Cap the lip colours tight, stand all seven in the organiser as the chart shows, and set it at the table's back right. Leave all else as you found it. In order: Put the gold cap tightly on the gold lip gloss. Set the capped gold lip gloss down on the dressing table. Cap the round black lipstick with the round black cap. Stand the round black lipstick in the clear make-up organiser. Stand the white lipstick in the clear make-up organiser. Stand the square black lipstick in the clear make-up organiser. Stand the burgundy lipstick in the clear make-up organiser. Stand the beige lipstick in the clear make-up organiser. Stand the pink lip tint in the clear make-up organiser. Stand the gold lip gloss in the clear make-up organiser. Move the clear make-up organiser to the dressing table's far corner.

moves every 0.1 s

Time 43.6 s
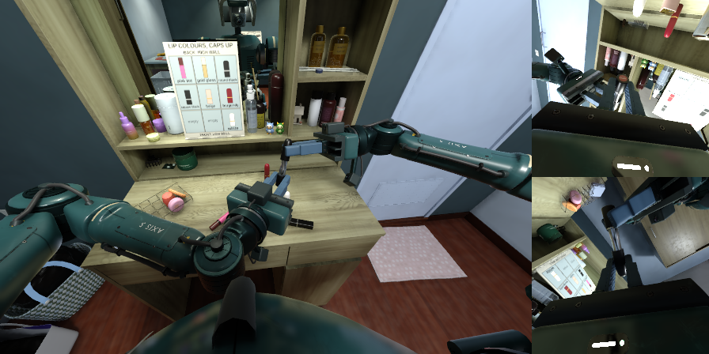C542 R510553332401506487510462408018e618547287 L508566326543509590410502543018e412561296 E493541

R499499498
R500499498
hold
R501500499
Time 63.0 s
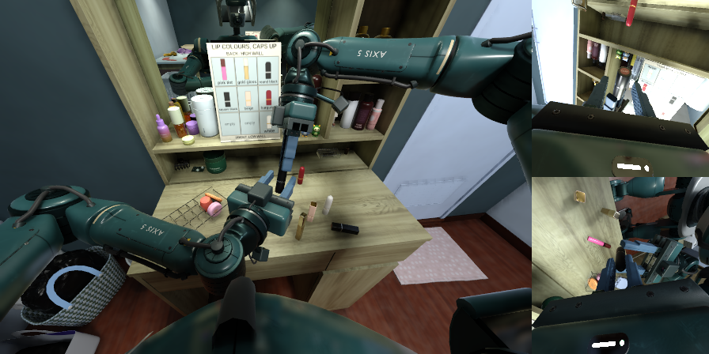C542 R510562327485590459510460409018e582514310 L508566326543507590410502543042e412562296 E493541

hold
hold
B500502500
B501504500
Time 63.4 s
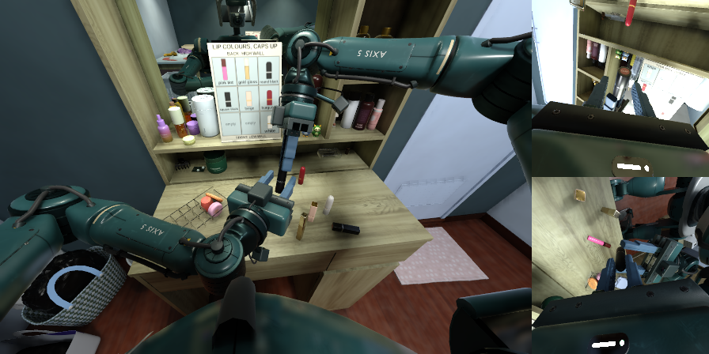C542 R510562327484590458510460409018e582514310 L508566326543507590410502543042e412562296 E493541

B501506500
B502508500
B502509500
B503510500
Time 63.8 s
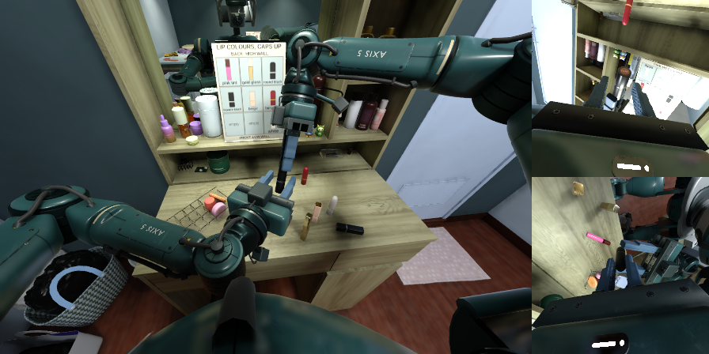C542 R510562327484590459510460409018e582514310 L508566326543507590410502543042e412562296 E493541

B503510500
B502509499
B502508499
B501506500
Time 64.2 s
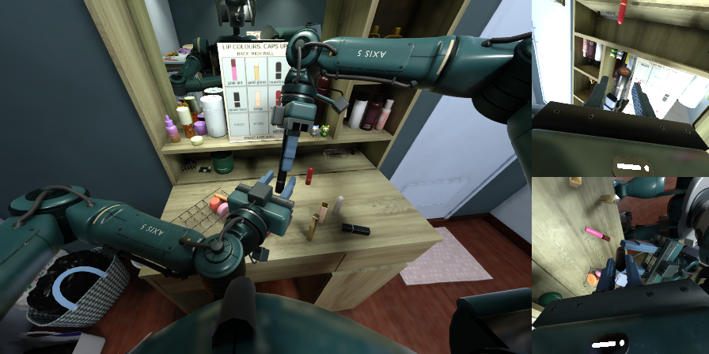C542 R510562327485590458510460409018e581514310 L508566326543507590410502543042e412562296 E493541

B501504500
hold
hold
hold
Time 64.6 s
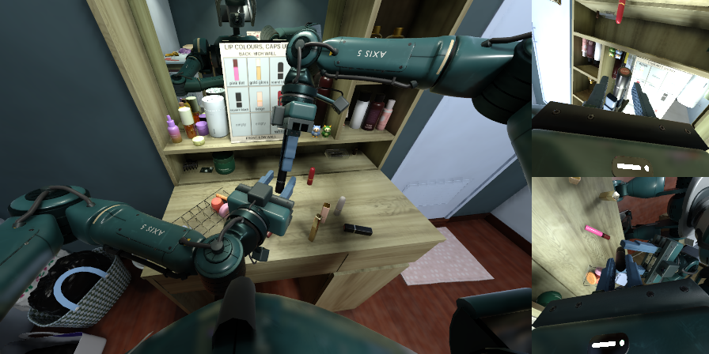C542 R510562327485590459510460409018e582514310 L508566326543507590410502543042e412562296 E493541

L499500498
L495499491
L489499484499499501500
L474499486496494508500e491493498
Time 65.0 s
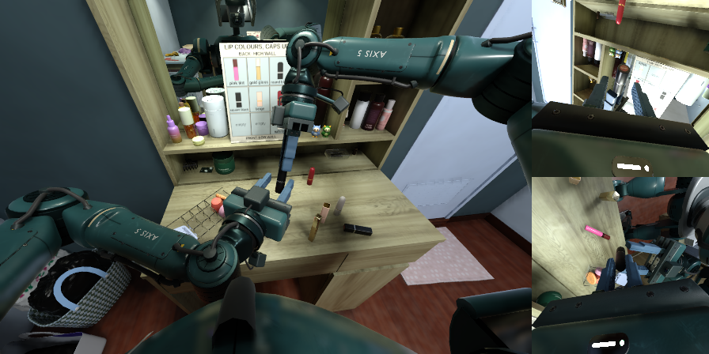C542 R510562327484590458510460409018e582514310 L507566324543507590410502543042e411563295 E493541

L458500496492488515500e486481499
L449501508488485520500
L446503517484483523500
L444505518481483523500e481474494
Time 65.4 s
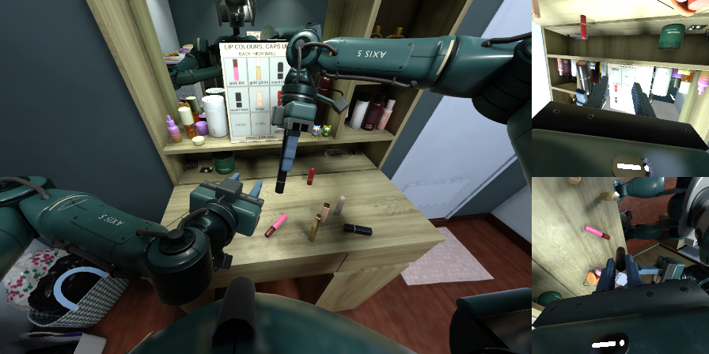C542 R510562327484590458510460409018e582514310 L487566324520531593405483526042e404554294 E493541

R498500500 L442506515479484522500e479475491
R489504501502498499500 L441508509477486520500e476479487
R478508503505496499500 L441510504475488517500e475475483
R462513506509494498500 L440512500472489514500
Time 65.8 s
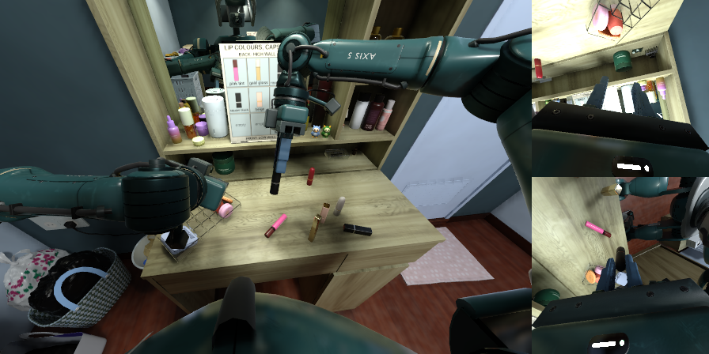C542 R507563328486591460512461409018e577514311 L465570328491558581408464516042e394544288 E493541

R450517507512493498500 L439513498470491511500
R442520508514492497500 L438514496468494506500
R439520509515491497500 L439514494468496501500
R438520509515491498500 L441515489470499496500
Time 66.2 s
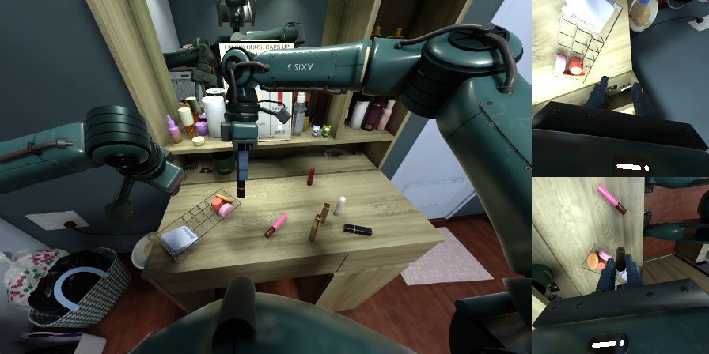C542 R482572331494597477522479405018e554514314 L436576327475588542411463525042e381542276 E493541

R439520509514491498500 L444517485472501492500
R441520508514491498500 L448519481476503488500
R446520508513492498500 L454519479480504486500
R465521505509495499500 L466514483486504488500
